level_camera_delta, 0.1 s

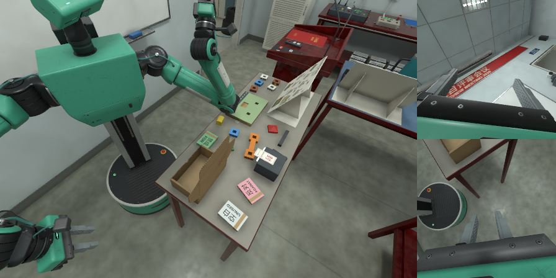R -311 588 108, 38 89 25, 54 1 -84, 34. L 13 143 758, 10 -79 61, 13 62 78, 110. Base. Camera 826, 2 78 62, 100 -3 0

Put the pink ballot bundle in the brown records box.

R500501500 L508494451529497501500 B500500500
